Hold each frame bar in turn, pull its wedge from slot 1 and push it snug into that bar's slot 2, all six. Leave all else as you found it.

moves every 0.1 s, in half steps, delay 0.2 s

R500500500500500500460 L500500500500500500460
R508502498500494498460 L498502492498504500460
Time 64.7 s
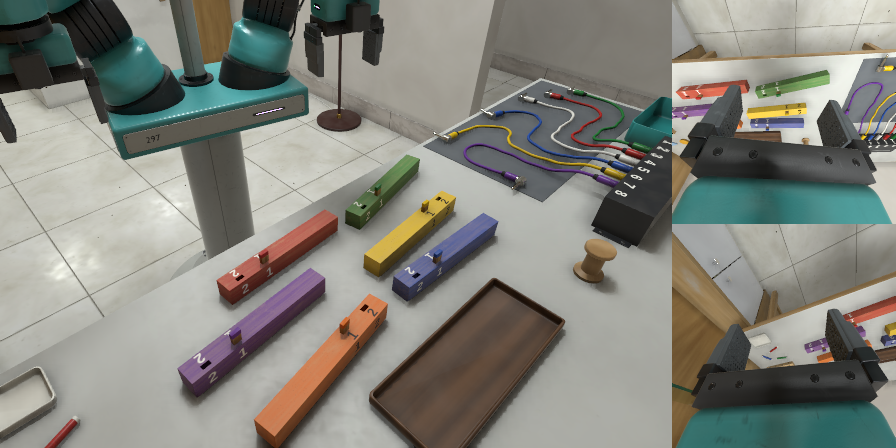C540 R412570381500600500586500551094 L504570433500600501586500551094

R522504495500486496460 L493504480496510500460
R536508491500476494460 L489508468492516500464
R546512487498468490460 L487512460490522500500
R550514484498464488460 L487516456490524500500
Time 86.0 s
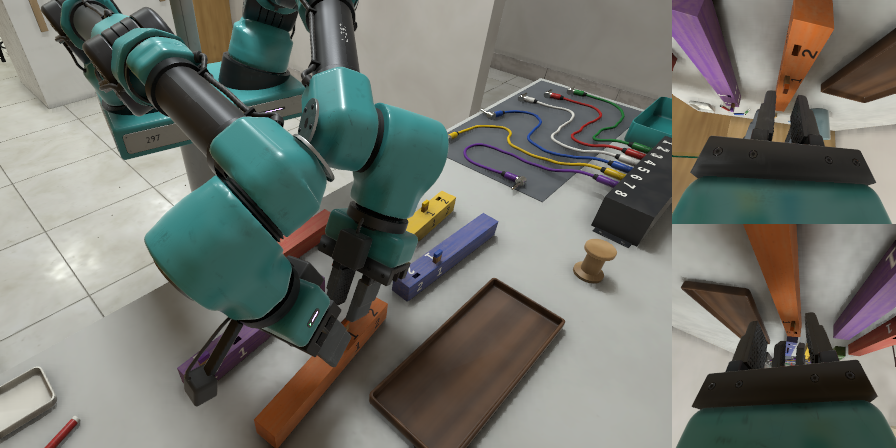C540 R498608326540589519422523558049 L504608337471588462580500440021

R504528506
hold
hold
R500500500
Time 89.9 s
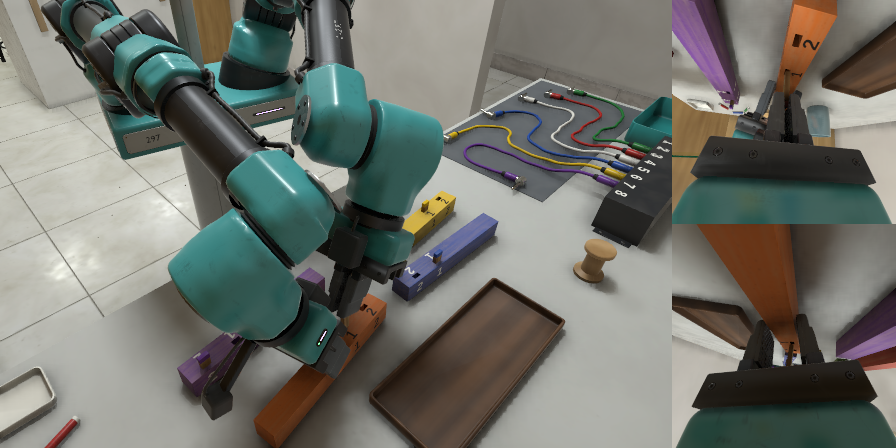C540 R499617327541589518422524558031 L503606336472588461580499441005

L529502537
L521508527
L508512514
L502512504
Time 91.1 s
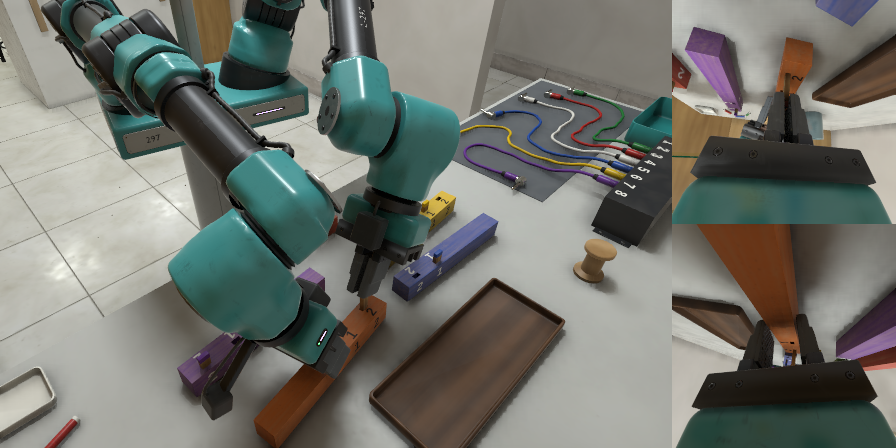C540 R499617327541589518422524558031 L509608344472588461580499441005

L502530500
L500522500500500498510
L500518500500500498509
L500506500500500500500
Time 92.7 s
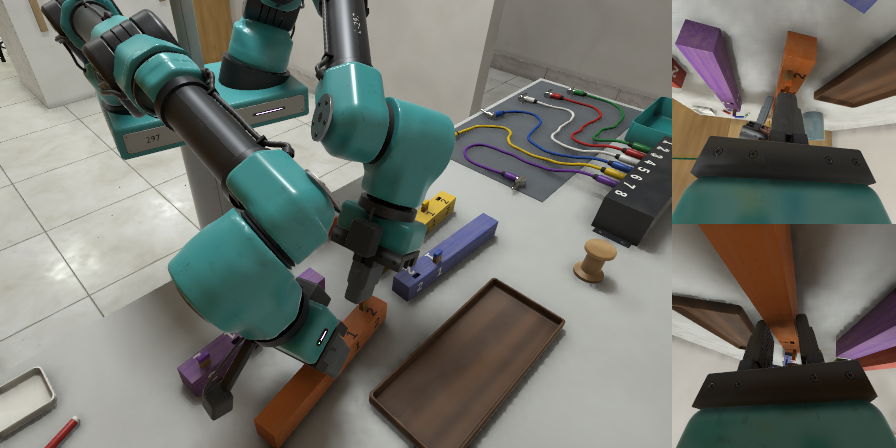C540 R499617327541589518422524558031 L508609342473588461581499441000

hold
L500506500
L500516500
L500522500
L500524500
L500524500
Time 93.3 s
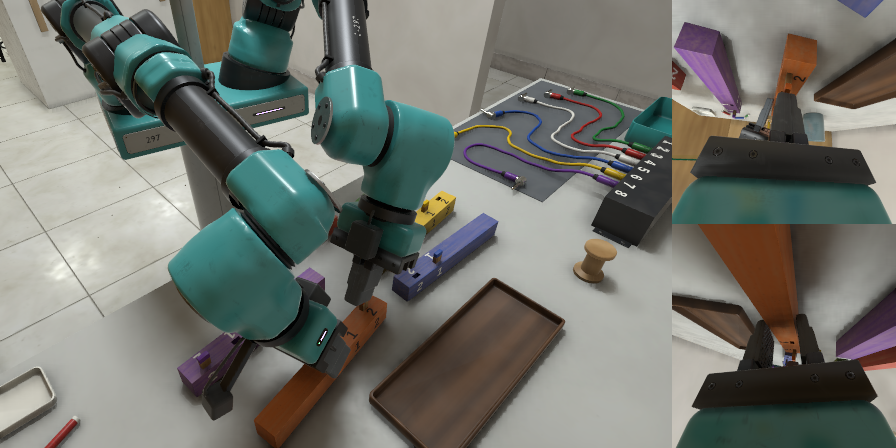C540 R499617327541589518422524558031 L508610342473588461581498441000

hold
hold
R500504500500500500518 L500506500
L500492500
L500488500
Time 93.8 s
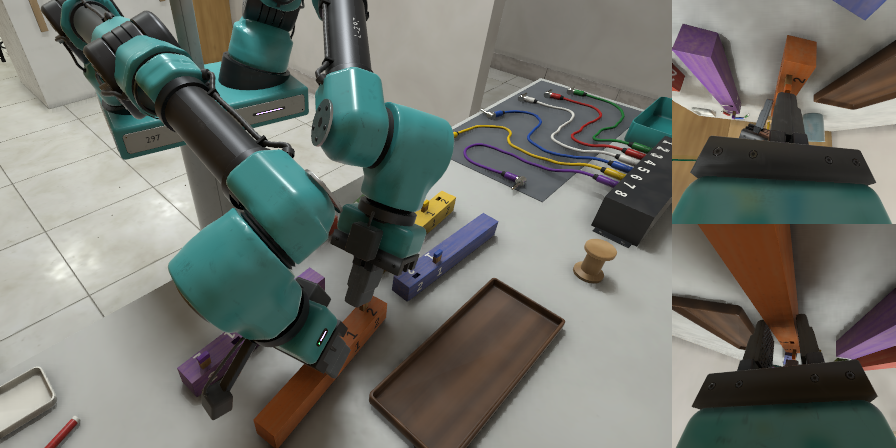C540 R499617327541589518422524558031 L508610342473588460581498441000

hold
hold
hold
hold
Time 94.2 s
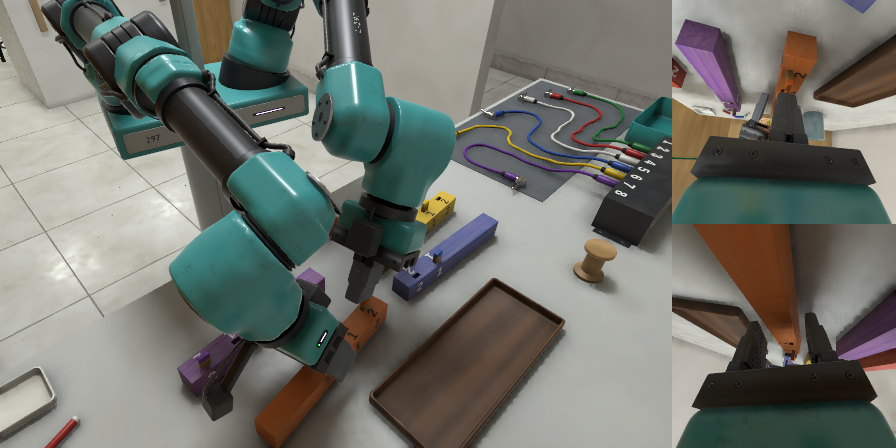C540 R499617327541589518422524558049 L508609342473588461581499441000

hold
R498468494 L500492500500500500540
R498440494500500500473 L502486504500500500540
R517442515504502502500 L523486521500504500540
R541462543508506504500 L545490541500506500537
R560476562510508506500 L562492554500508502500
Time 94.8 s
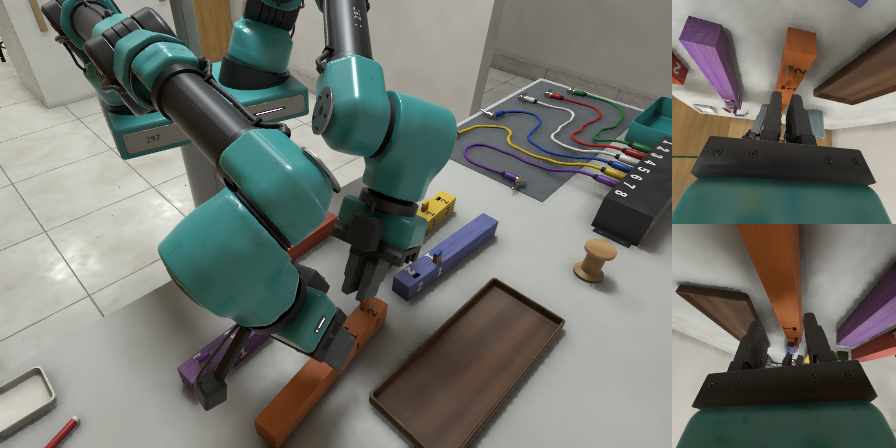C540 R499609327541589518422524558042 L509607343473588461580498440014

R566482570512508506500 L564494560502510502500
R570492574512508506500 L570500564502510500500
R572496576512510506500 L570500564500510500500
R572502576512510506500 L570502564502510500500
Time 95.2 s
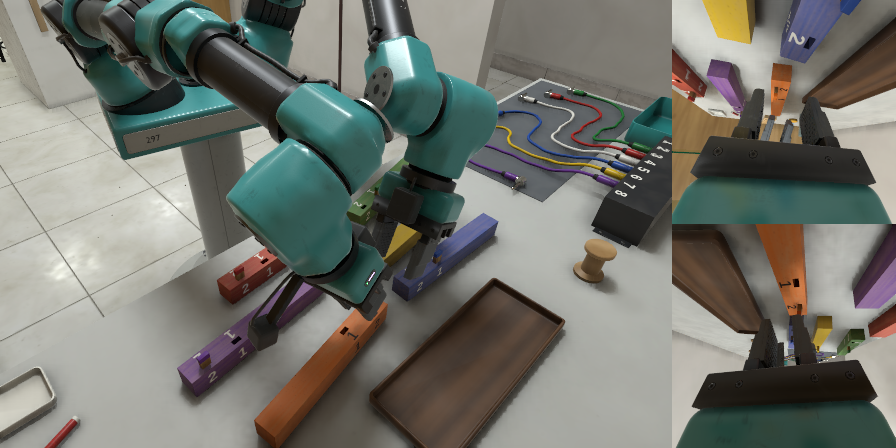C540 R513604340539589523425516564022 L522605355469588463576499435047

R572506576512510506500 L568504564502510500500
R570506576512510504500 L568506562500512500500
R566510572512508504500 L566510560500510500500
R556512558510506504500 L554510550502508500500
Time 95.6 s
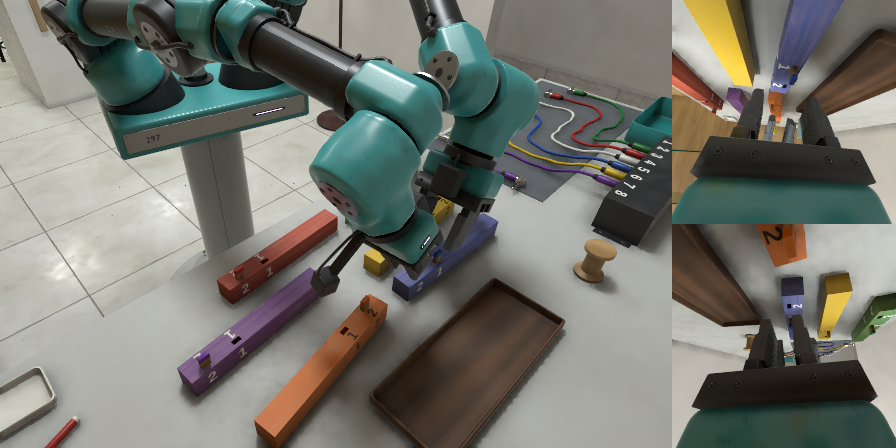C540 R526605355537589527429508570022 L535605367467588465572499430047

R541512543506504504500 L539508535502506500500
R519506521504502502500 L519506517
hold
hold
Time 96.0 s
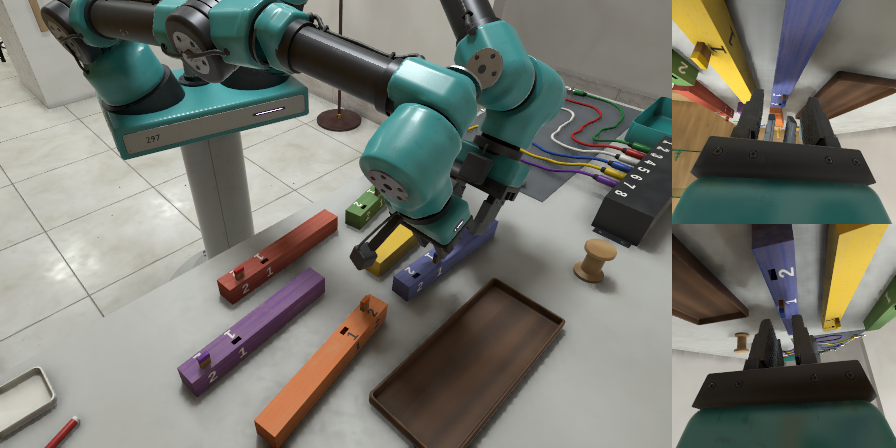C540 R538607367536588532433501574022 L547607378465588468567500426047

hold
R502508500 L496516494
R504518500498500500500 L492532490
R504524500 L488544488
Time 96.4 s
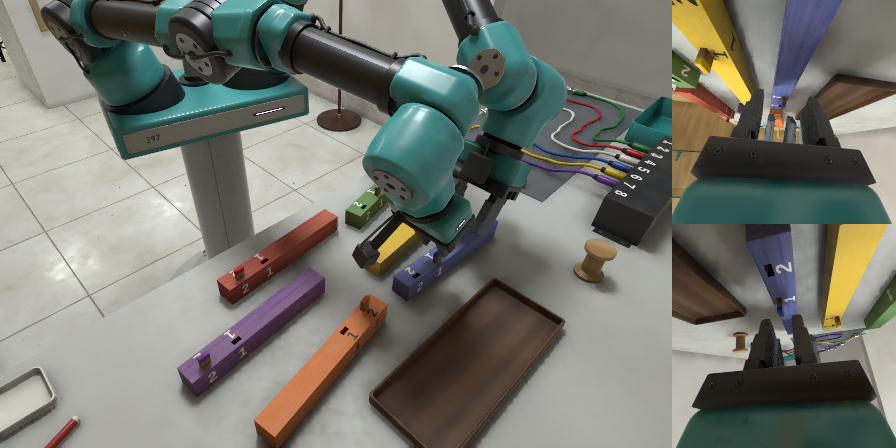C540 R539607368536588532433500574022 L548608379465588468567500426047

R502524502 L488544488
R502520502 L490538488
R502512502 L494526492
L498512496
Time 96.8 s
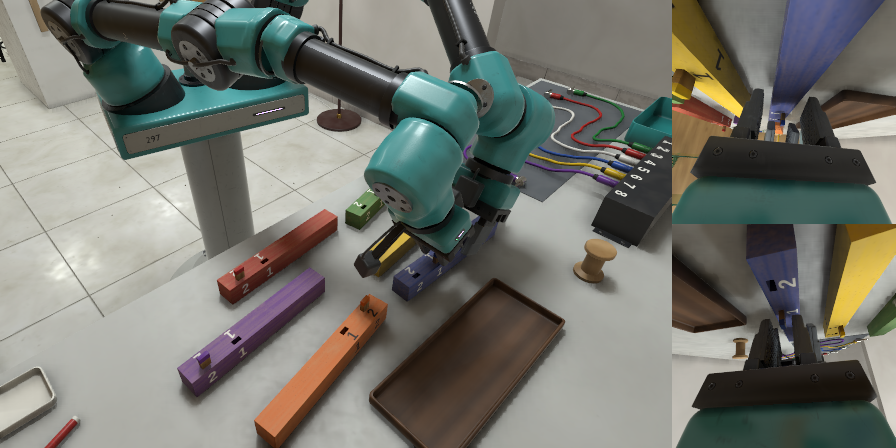C540 R540612369536588532433500574022 L545617376465588468567500426047

R500502500 L498504500
hold
R500500500500500500478 L500500500500500500460
L500500500500500500460
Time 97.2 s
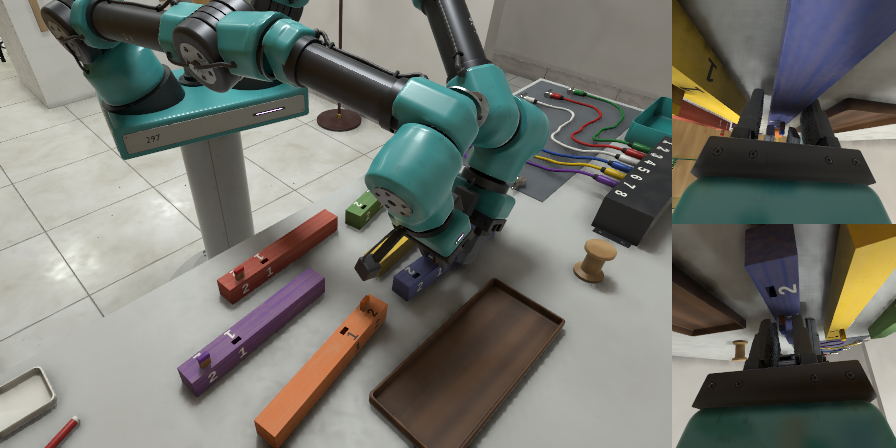C540 R540613369536588532433500574022 L544620375465588468567500426047

L500500500500500500460
L500500500500500500467
hold
hold
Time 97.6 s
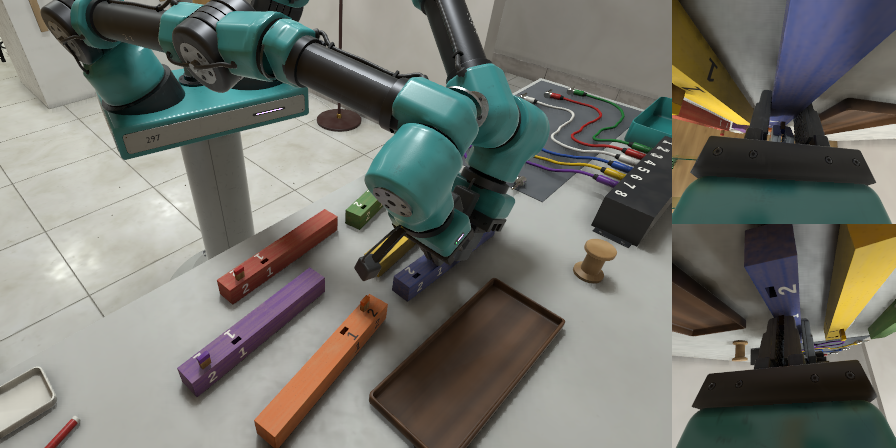C540 R540613369536588532433500574005 L544620375465588468567500426030

hold
L500506500
L500510500
L500512500
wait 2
R500492500
R500482500
R500466500
R498456498
R496468494
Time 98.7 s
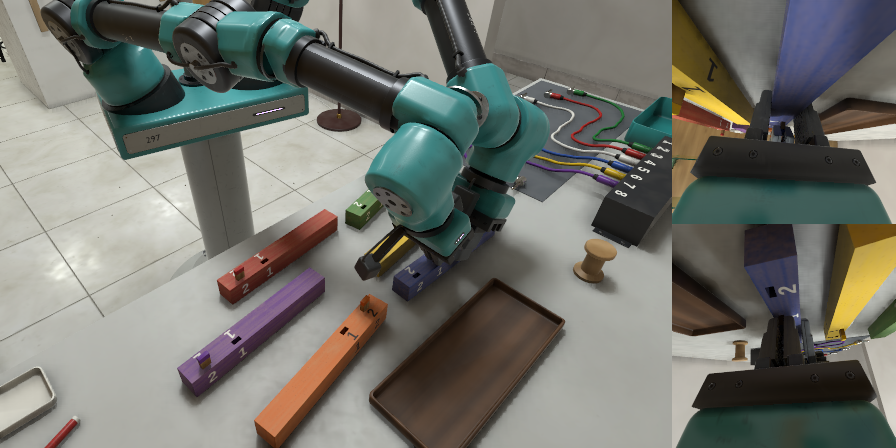C540 R540612369535588532433500574005 L544620375465588468567500426030

R490476490
R475486477
R463494465
R465504467
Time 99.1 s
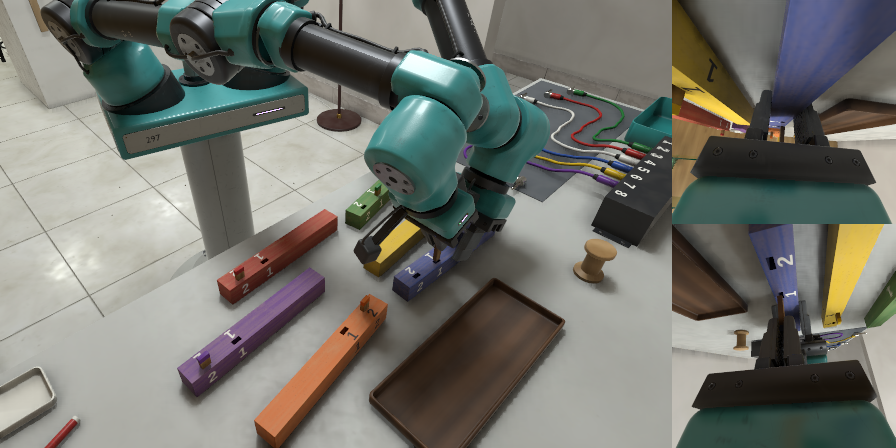C540 R539605368536588532433500574005 L544620375464588468567500426029

R475508479
R488512488
R496512496
R500512500
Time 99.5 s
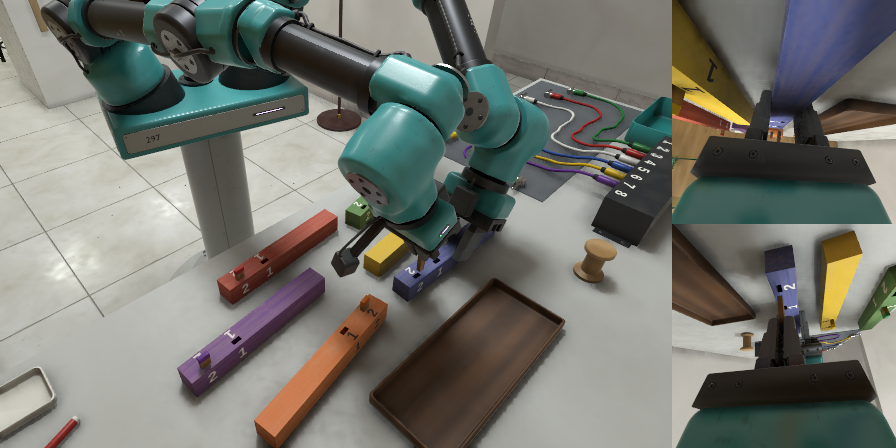C540 R532605362536588532433500574005 L544620375464588468567500426029

R500510500
hold
hold
hold
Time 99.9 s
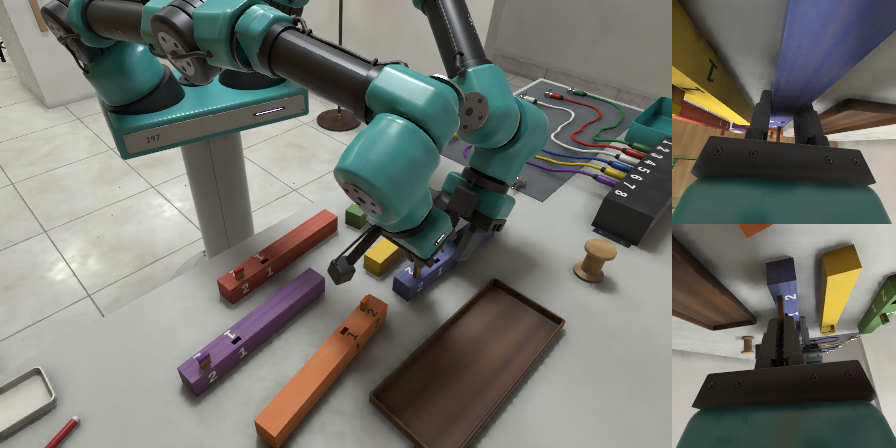C540 R532607361536588532433500574005 L545620375464588468567500426029

R502514500 L500506500
R502528500 L500502500
R500530500
R500522500500500500510
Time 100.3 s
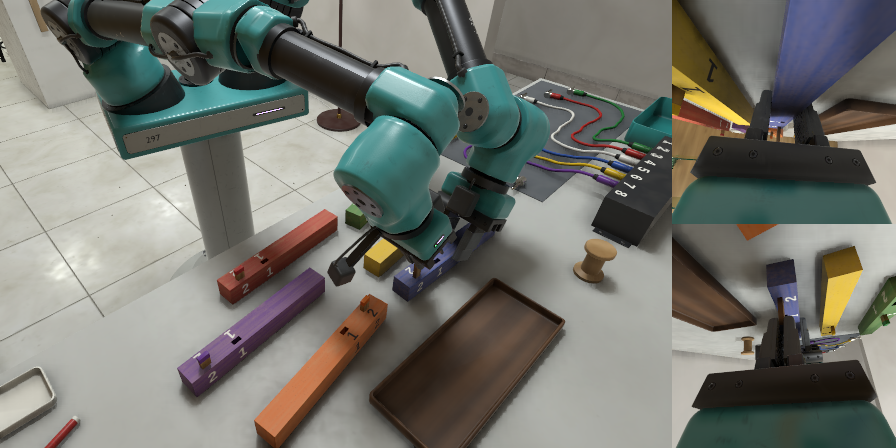C540 R532608361536588532433500574005 L545620375465588468567500426029

R500514500500500500509
hold
hold
R500496500
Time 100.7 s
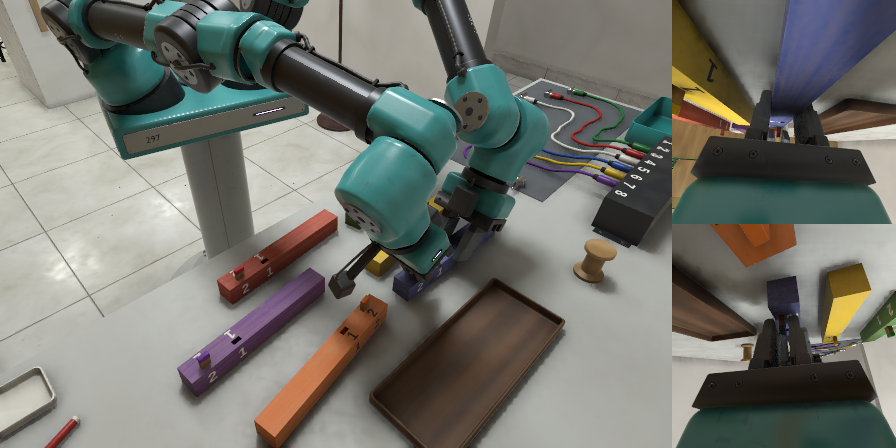C540 R532613361535588532433500574014 L545620375465588468567500426029

R506480506
R512464512
R510472510
hold
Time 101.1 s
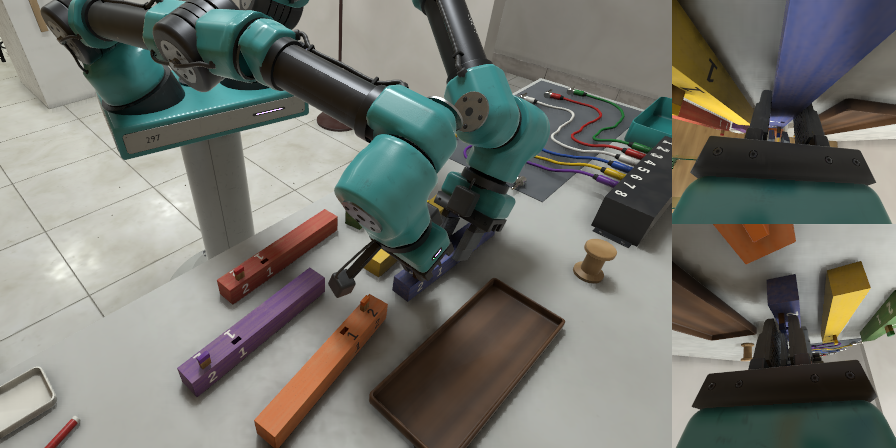C540 R532612362536588532433500574014 L545620375465588468567500426029

hold
R500500500500500500486
hold
hold
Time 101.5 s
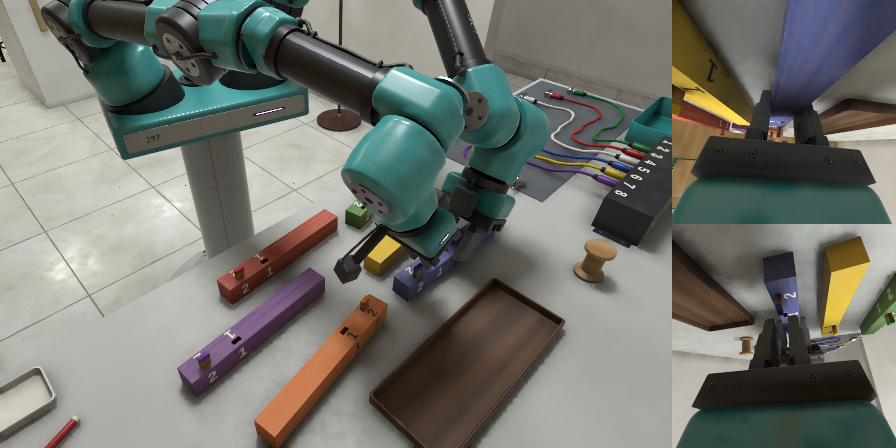C540 R534608363536588532433500574014 L545620375465588468567500426029

hold
hold
hold
R500508500
R500516500
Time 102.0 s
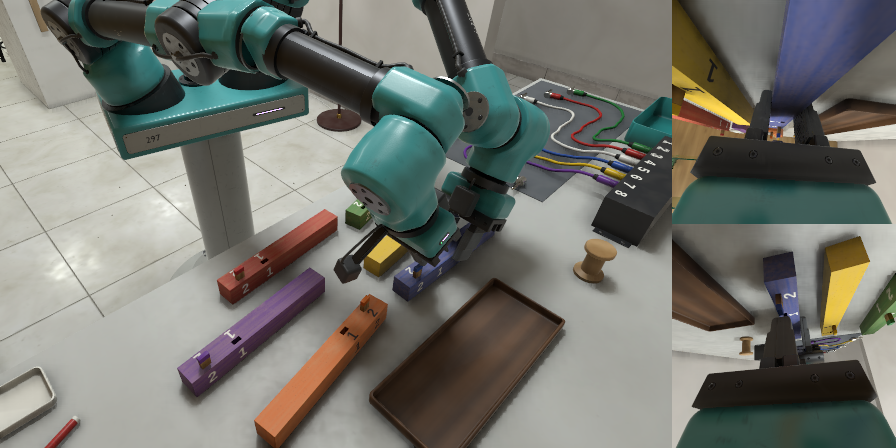C540 R534608363536588532433500574000 L545620375465588468567500426029

R500522500
R500524500
R500524500
hold
